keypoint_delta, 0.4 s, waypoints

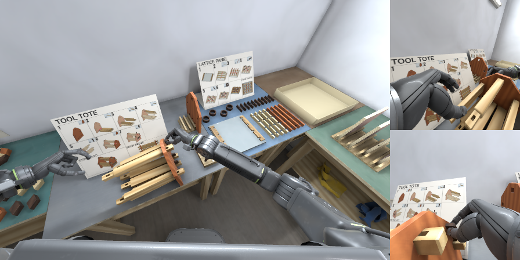R -122 514 358, -81 59 -5, -26 -27 93, 0, tips 13 30 104, 15 45 106, 6 37 54, -8 34 49, -17 33 45. L -375 446 211, 74 66 12, 3 15 -99, 39, tips 13 -13 104, 20 -65 106, 5 -65 105, -8 -34 55, -18 -33 50. Base. Camera 671, 0 78 63, 100 0 0

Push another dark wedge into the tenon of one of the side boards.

R501506498500499505501500505t501509497i502489496m500500500r500500500l500501500 L500500500500500499500500499t500500500i500500500r500500500l500500500 B500500500
